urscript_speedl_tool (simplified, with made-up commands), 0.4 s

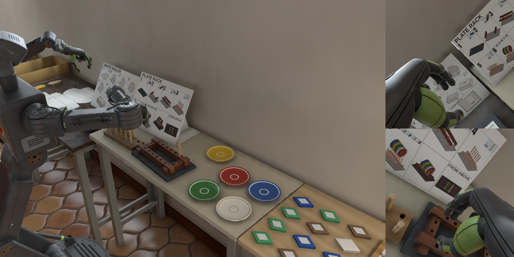R -289 831 1530, 0 100 0, 77 0 64, 36, tips 15 22 124, 24 72 125, 6 73 126, -10 40 66, -21 39 60. L -609 652 1845, 16 98 8, -86 18 -48, 44, tips 15 -17 124, 24 -76 126, 6 -76 125, -10 -40 66, -22 -39 59. Base. Camera 998, -2 49 87, 100 3 0

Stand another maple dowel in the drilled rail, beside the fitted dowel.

right: speedl(in_tool([0.148, -0.048, 0.055, 0.00, 0.00, 0.00]), a=5)
right: rq_move(160)
right: set_thumb([0.000, 0.000, 0.000])
right: set_index([0.000, 0.000, 0.000])
right: set_middle([0.000, 0.000, 0.000])
right: set_ring([0.000, 0.000, 0.000])
right: set_little([0.000, 0.000, 0.000])
left: speedl(in_tool([-0.002, 0.000, 0.000, 0.00, 0.00, 0.00]), a=5)
left: rq_move(138)
left: set_thumb([0.000, 0.000, 0.000])
left: set_index([0.000, 0.000, 0.000])
left: set_middle([0.000, 0.000, 0.000])
left: set_ring([0.000, 0.000, 0.000])
left: set_little([0.000, 0.000, 0.000])
set_base([0.000, 0.000, 0.000])
